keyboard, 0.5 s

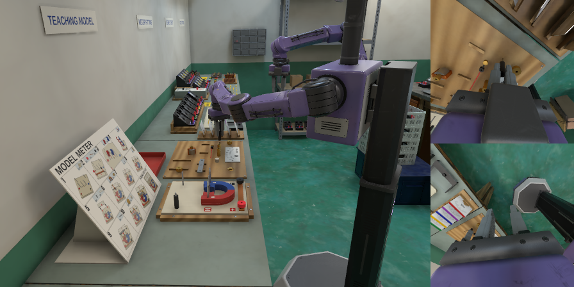R 307 314 1567, 0 100 0, 93 0 -37, 35. L 10 498 1464, 0 100 0, 94 0 34, 13. Base. Camera 558, -1 35 94, 100 2 0

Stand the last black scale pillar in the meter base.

L> a33 r23 s104 e2 x13
